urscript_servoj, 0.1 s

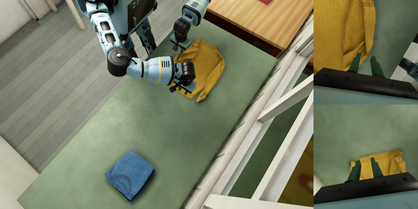R joints 96 36 -100 77 90 -77 -48, 542 -247 138, -1 2 -100, -100 1 1, 30. L joints 83 12 -98 100 -110 83 0, 354 -10 80, 0 0 -100, -100 1 0, 30. Torso joints 504. Base. Camera 749 -710 1180, -24 28 -93, 80 60 -3
servoj([1.6750, 0.6353, -1.7406, 1.3481, 1.5718, -1.3374, -0.8430]) # right
rq_move(186) # right
servoj([1.4426, 0.2136, -1.7035, 1.7538, -1.9177, 1.4400, 0.0057]) # left
rq_move(185) # left
set_torso([0.504])
set_base([0.000, 0.000, 0.0000])

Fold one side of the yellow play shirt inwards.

servoj([1.6682, 0.5886, -1.7271, 1.2498, 1.5808, -1.3465, -0.8949]) # right
servoj([1.4190, 0.1733, -1.7179, 1.7202, -1.9403, 1.4273, 0.0201]) # left
